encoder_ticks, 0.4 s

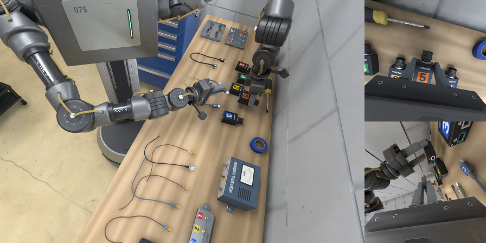R joints 61 -14 -85 81 -14 0 156, 360 378 97, -15 98 -10, -9 -12 -99, 9. L joints -29 128 6 122 -51 2 11, 416 510 59, 14 15 -98, 79 -62 1, 43. Torso joints 682. Camera 768 16 609, -49 26 -83, 32 94 11
2746,1884,1075,2964,1889,2047,3829,9,1717,3504,2120,3441,1468,2072,2177,43,682

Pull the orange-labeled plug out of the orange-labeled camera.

2746,1885,1075,2965,1890,2046,3828,0,1658,3489,2120,3440,1484,2005,2229,34,682
